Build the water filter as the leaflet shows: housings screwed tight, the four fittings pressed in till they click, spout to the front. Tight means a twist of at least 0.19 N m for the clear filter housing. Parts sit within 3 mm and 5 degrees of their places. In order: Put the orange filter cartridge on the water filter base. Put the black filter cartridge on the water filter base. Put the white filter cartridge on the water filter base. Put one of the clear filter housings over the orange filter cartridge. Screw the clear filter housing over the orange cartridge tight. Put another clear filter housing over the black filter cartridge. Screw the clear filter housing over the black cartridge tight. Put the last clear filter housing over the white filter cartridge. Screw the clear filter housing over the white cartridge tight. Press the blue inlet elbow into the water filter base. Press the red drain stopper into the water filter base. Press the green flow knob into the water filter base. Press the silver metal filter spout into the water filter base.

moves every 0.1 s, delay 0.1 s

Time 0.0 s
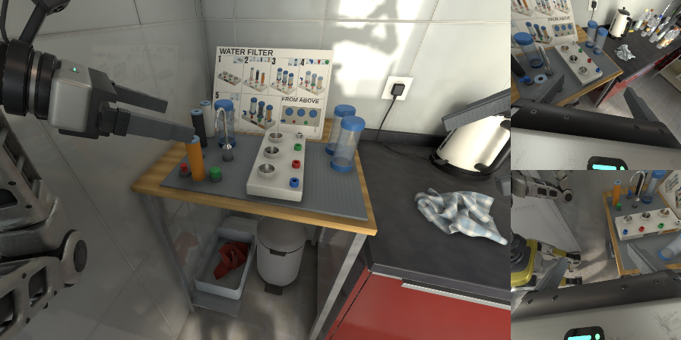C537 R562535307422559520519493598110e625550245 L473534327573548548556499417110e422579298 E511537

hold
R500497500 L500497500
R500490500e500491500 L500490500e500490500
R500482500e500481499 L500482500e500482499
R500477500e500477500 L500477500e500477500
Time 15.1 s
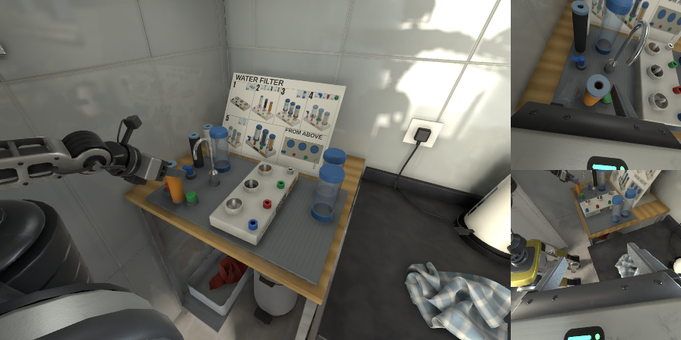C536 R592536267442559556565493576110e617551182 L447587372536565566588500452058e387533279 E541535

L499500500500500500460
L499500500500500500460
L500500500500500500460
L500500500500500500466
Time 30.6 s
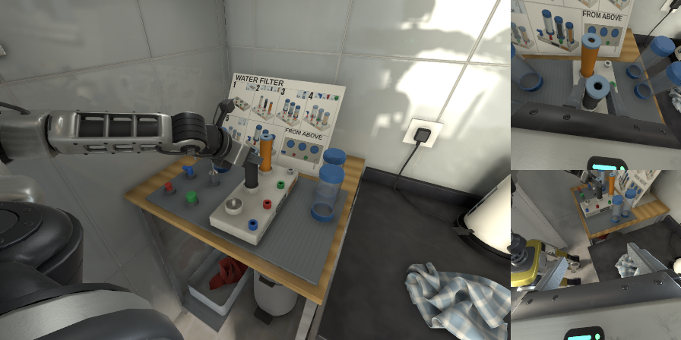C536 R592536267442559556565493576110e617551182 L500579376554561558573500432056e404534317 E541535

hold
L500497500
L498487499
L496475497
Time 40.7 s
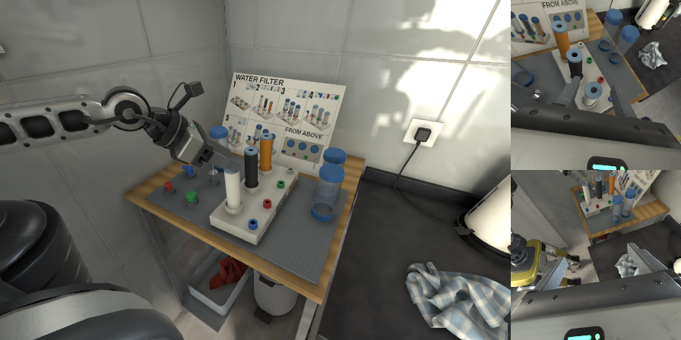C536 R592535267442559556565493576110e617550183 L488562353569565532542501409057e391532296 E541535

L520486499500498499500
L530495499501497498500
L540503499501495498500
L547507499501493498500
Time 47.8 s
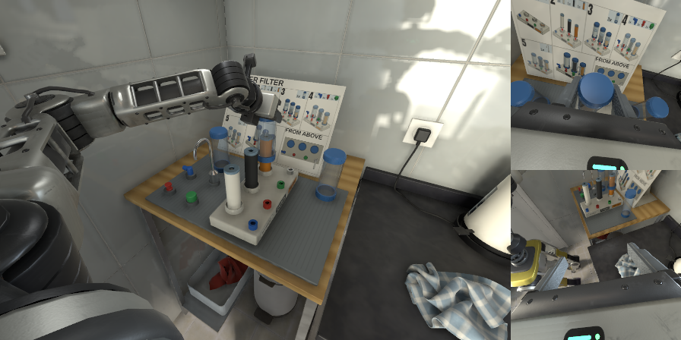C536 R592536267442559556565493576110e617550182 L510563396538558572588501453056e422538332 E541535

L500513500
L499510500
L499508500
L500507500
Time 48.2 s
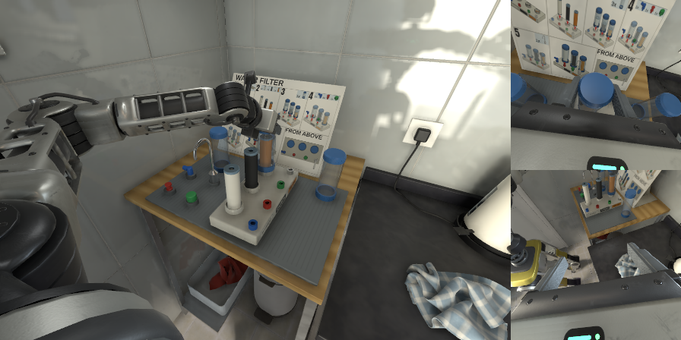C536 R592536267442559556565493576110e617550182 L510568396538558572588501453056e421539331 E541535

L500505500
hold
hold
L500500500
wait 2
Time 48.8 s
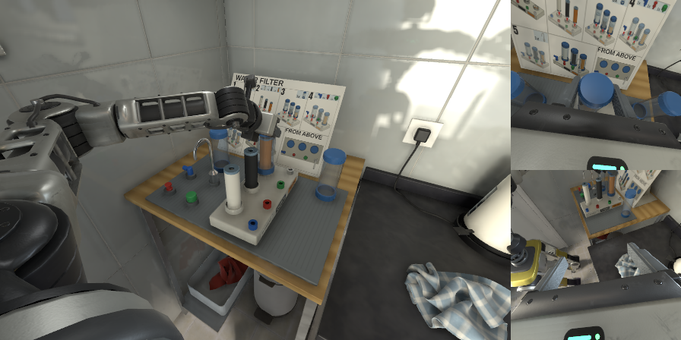C536 R592536267442559556565493576110e617550182 L510569396538558572588501453056e421539332 E541535

hold
L500500500500500500512
hold
hold
L500500500
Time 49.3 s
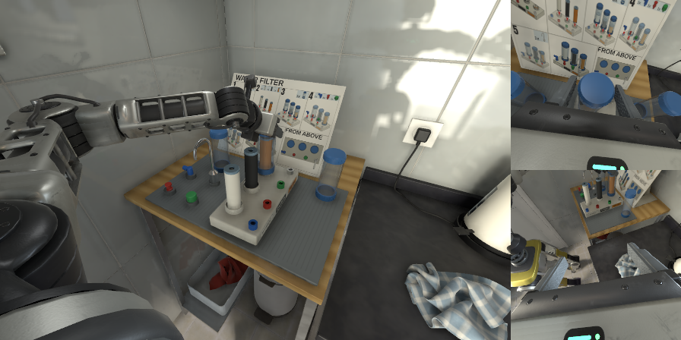C536 R592536267442559556565493576110e617550182 L510569396538558572588501453068e421539332 E541535

L500501501498500501500
L500502500495500503500
L500503500491500505500
L499503500487500506500
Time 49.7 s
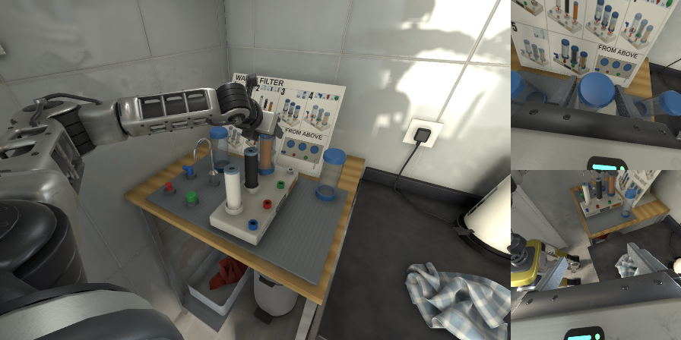C536 R592536267442559556565492576110e617550182 L510570396535565568588501453068e423539333 E541535

L499503499485500508500
L499503498484500509500
L500502498484500508500
L499502498484500508500
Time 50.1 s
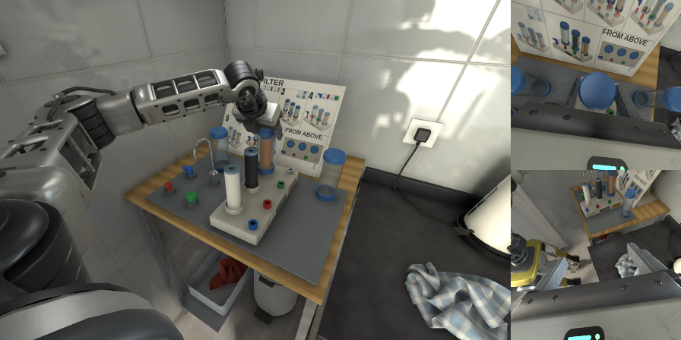C536 R592536267442559556565493576110e617550182 L510571395526582550588500453068e431538337 E541535

L499502498484500509500
L499501498484500509500
L499501497485500508500
L499501497485500508500
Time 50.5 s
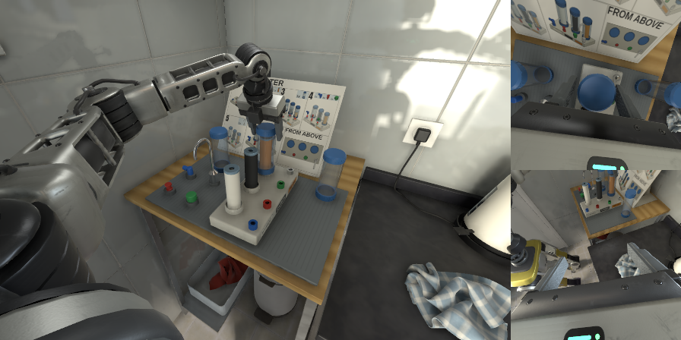C536 R592536267442559556565493576110e616550182 L509572394515595529588500453068e441536340 E541535

L498501498484500509500
L499500498484500509500
L499500497486500507500
L499500498490499506500
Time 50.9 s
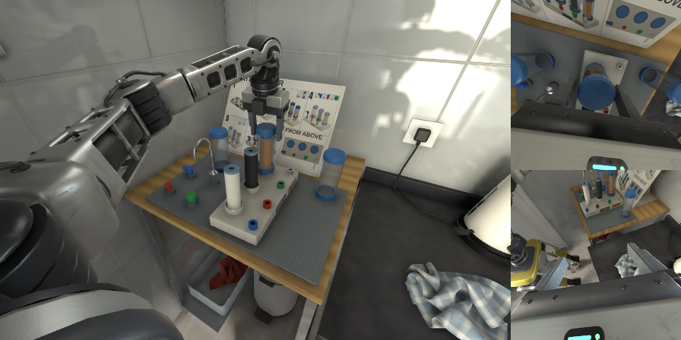C536 R592536267442559556565493576110e616550182 L509572393504600506588500452068e455533342 E541535

L499500499494499504500
L500500500497500502500
hold
L500500500
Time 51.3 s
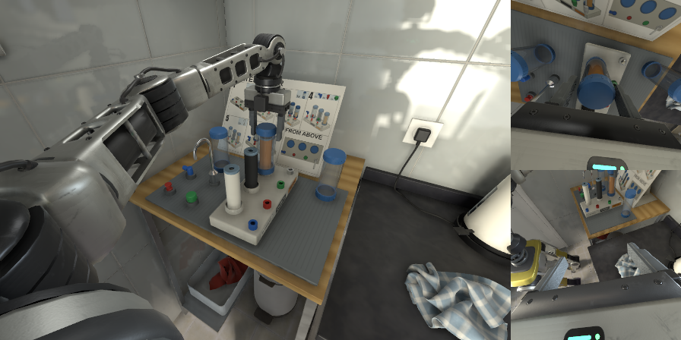C536 R592536267442559556565493576110e617550182 L509572393500600500588500453068e459532343 E541535

hold
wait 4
L500499500500500500485
hold
hold
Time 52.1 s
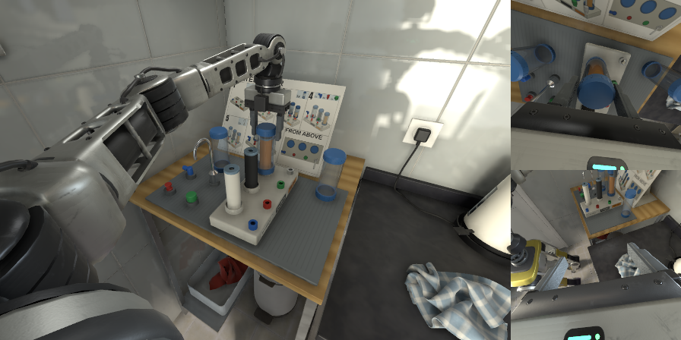C536 R592536267442559556565493576110e616550182 L509572393500600500588500453056e459532343 E541535

hold
L500500500500504500500
L500500500500522500500
L500500500500542500500
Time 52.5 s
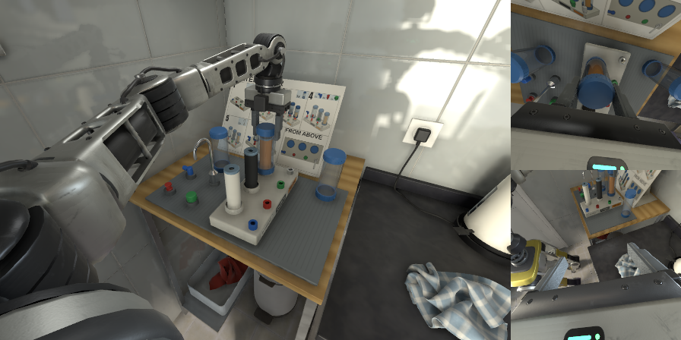C536 R592536267442559556565493576110e617550182 L509572393500600500581500441056e459532343 E541535

L500500500500552500500
L499500501500554500500
L499500501500555500500
L499500501500555500500
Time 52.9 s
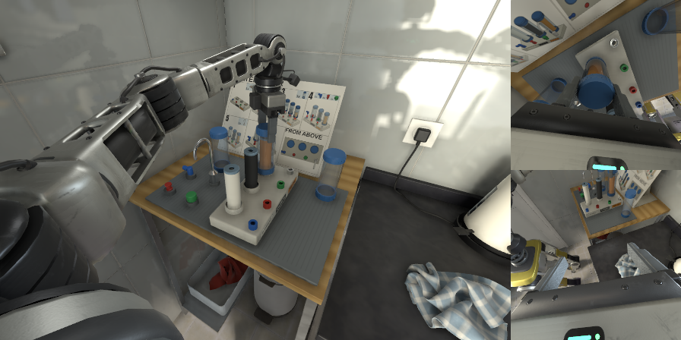C536 R592536267442559556565493576110e616550182 L509572393500600500514500401056e459532343 E541535

L499500501500554500500
L499500501500554500500
L499500501500554500500
L499500501500554500500
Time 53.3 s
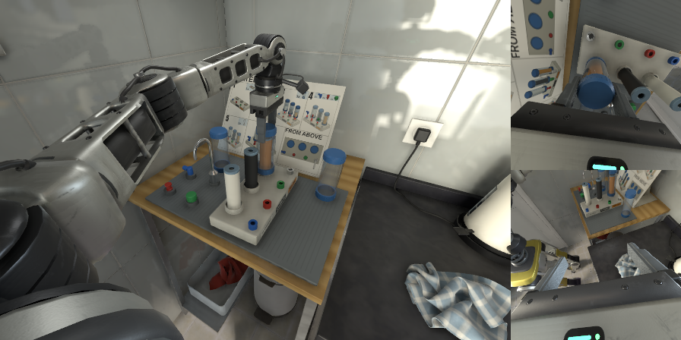C536 R592536267442559556565492576110e616550182 L509572393500600500438500422056e459532343 E541535

L499500502500554500500
L499500502500554500500
L500500502500554500500
L500500502500554500500
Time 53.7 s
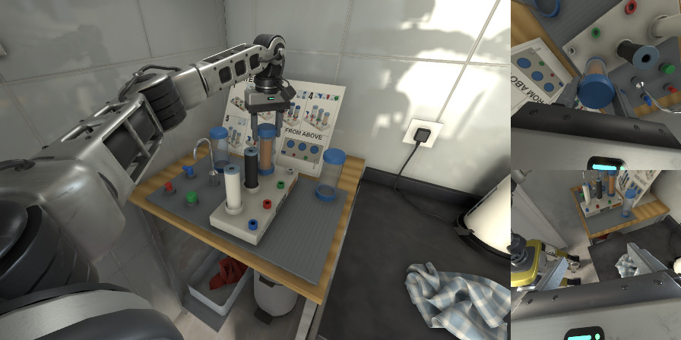C536 R592536267442559556565492576110e617550182 L508572393500600500400500491056e459532343 E541535

L500500502500554500500
L500500502500551500500
L500500502500532500500
hold
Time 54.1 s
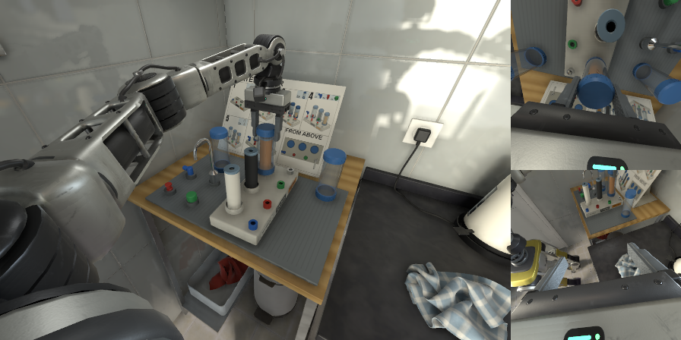C536 R592536267442559556565492576110e617550182 L508572393500600500417500556056e459531343 E541535

hold
hold
L500500500500500500500
hold
hold
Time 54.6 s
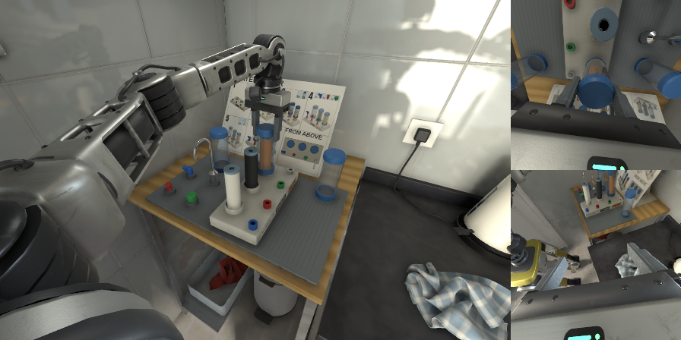C536 R592536267442559556565493576110e617550182 L508572393500600500418500557056e458531343 E541535

hold
L500500501500500500512
hold
hold
hold
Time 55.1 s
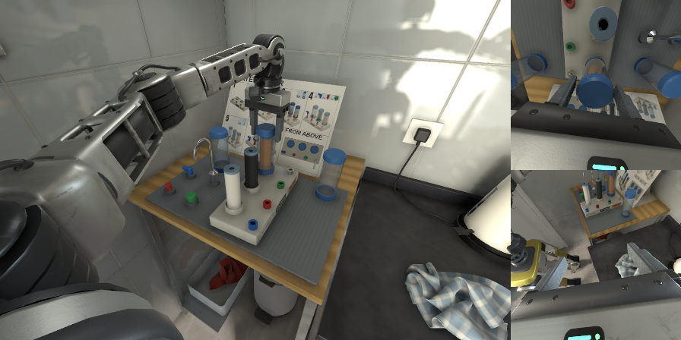C536 R592536267442559556565493576110e617550182 L508572393500600500418500557068e459531342 E541535

L501500500500491500500
L501500500500470500500
L500500501500452500500
L500500501500446500500
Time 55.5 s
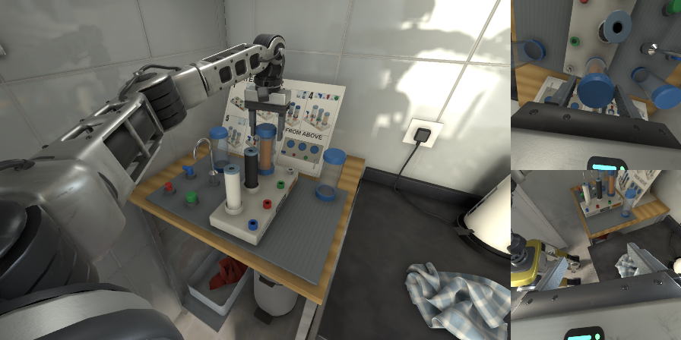C536 R592536267442559556565493576110e617550182 L508572393500600500402500520068e459532343 E541535

L500500500500445500500
L500500500500445500500
L500500500500445500500
L500500500500445500500
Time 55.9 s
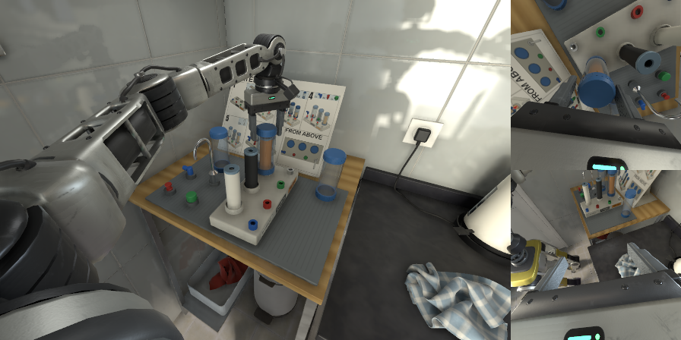C536 R592536267442559556565493576110e617550182 L508572393500600500419500442068e459532343 E541535

L500500500500445500500
L500500500500445500500
L500500500500445500500
L500500500500445500500
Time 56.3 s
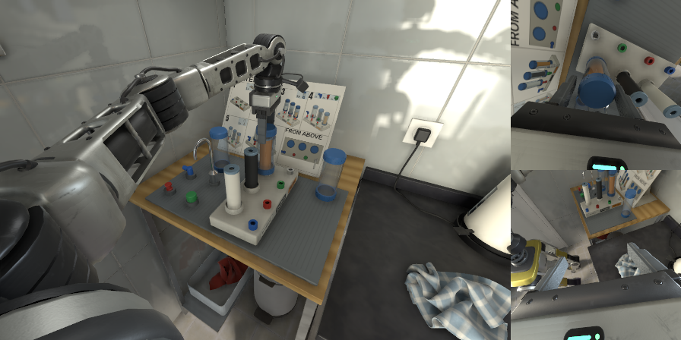C536 R592536267442559556565493576110e617550182 L508572393500600500488500401068e459532343 E541535

L500500500500445500500
L500500500500444500500
L500500500501444500500
L500500500501445500500
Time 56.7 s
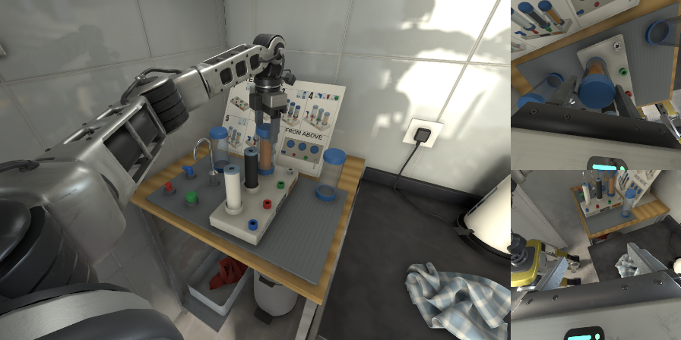C536 R592536267442559556565493576110e617550182 L508572393500600500565500424068e459533343 E541535

L500500500500445500500
L500500500500445500500
L500500500500445500500
L500500500500445500500
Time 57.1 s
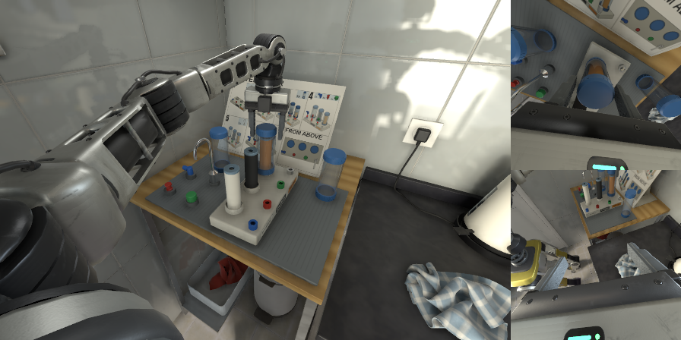C536 R592536267442559556565493576110e617550182 L508572393500600500600500496068e459534343 E541535

L500500500500445500500
L500500500500445500500
L500500500500445500500
L500500500500445500500
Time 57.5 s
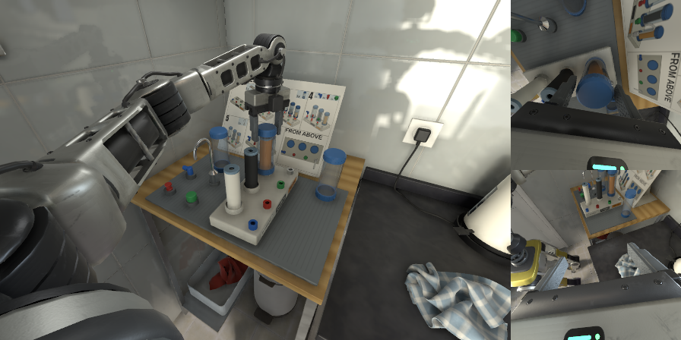C536 R592536267442559556565493576110e617550182 L509572393499600500571500571068e460534343 E541535

L500500500500445500500
L500500500500445500500
L500500500500445500500
L500500500500445499500
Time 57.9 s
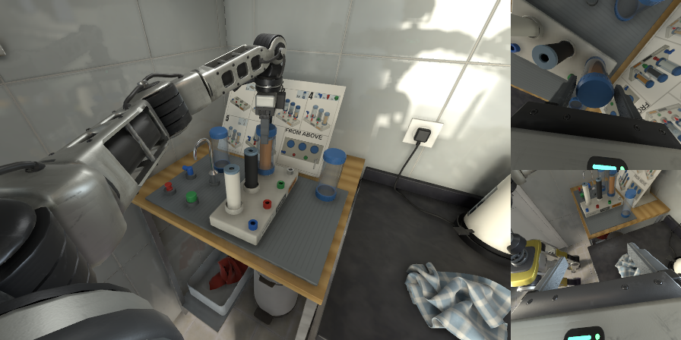C536 R592536267442559556565493576110e617550182 L509572393499600500496500600068e460535343 E541535

L500500500500453500500
L499501500500474500500
hold
L500500500
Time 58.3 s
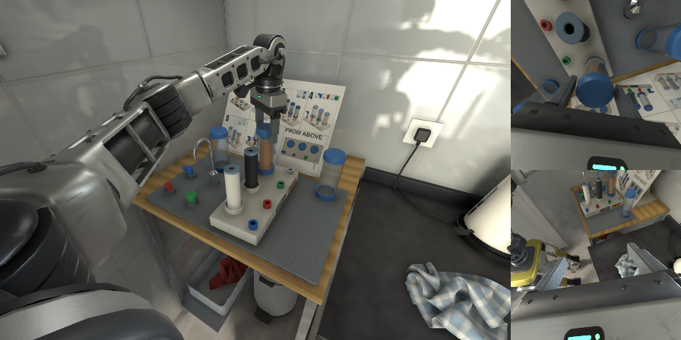C536 R592536267442559556565493576110e617550182 L508573393500600500454500589068e460536343 E541535

L500499500500500500482
hold
hold
hold
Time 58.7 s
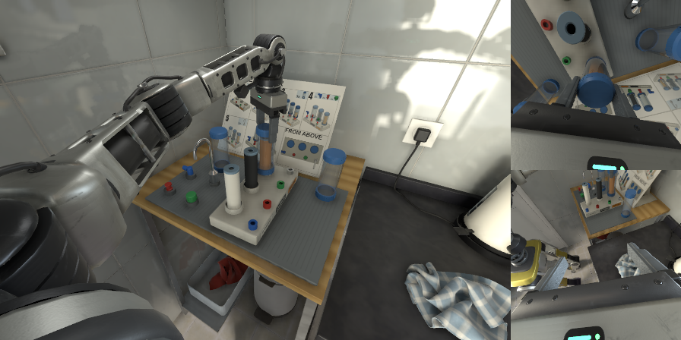C536 R592536267442559556565493576110e616550182 L508572393500600500454500589056e460536343 E541535

L500500501500509500500
L500500501500530500500
L500500501500548500500
L499500501500555500500
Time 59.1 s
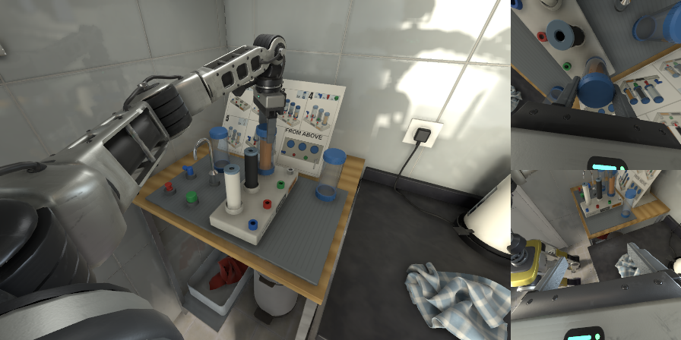C536 R592536267442559556565492576110e617550182 L509572393500600500492500600056e460535343 E541535

L499500501500556500500
L499500501500556500500
L500500501500556500500
L500500501500556500500
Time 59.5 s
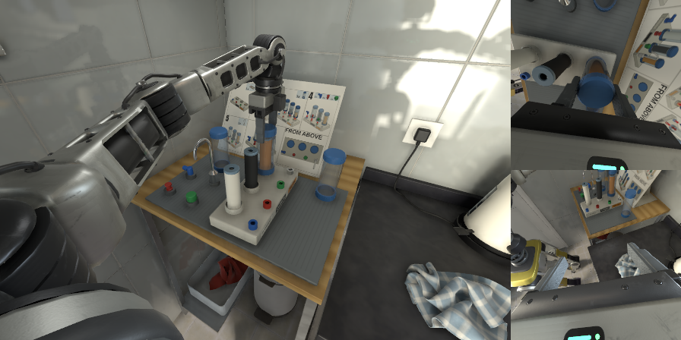C536 R592536267442559556565492576110e617550182 L509573393500600500568500574056e460535343 E541535

L500500501500556500500
L500500502500556500500
L500500502500556500500
L500500502500556500500
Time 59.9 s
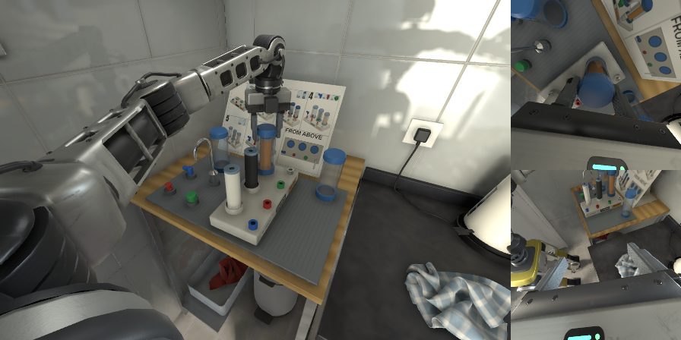C536 R592536267442559556565492576110e617550182 L509573393500600500600500500056e459534343 E541535

L500500502500556500500
L500500502500556500500
L500500502500556500500
L500500502500556500500
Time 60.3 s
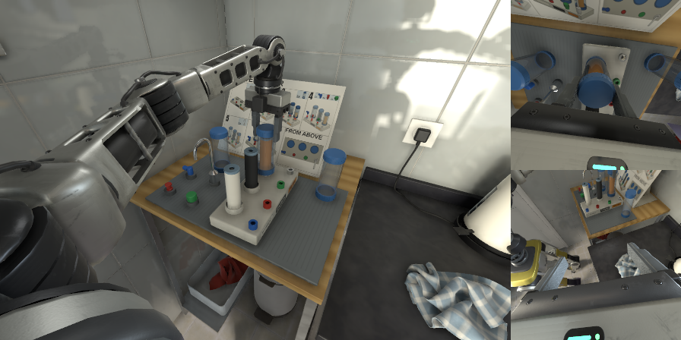C536 R592536267442559556565492576110e617550182 L508573393500600500568500427056e459534343 E541535

L501500501500556500500
L501500501500556500500
L501500501500556500500
L501500501500556500500
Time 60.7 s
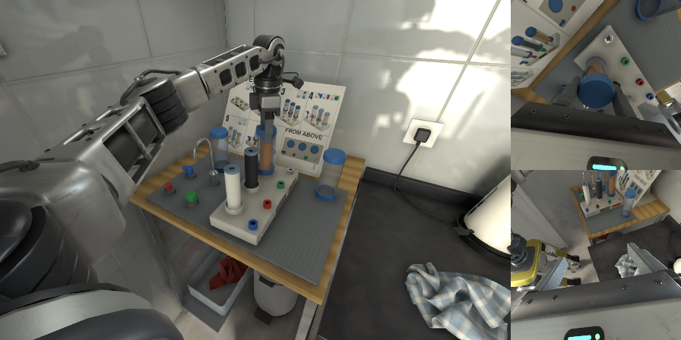C536 R592536267442559556565492576110e617550182 L508573393500600500482500402056e459533343 E541535

L501500501500557500500
L501500501500557500500
L501500501500556500500
L501500501500556500500
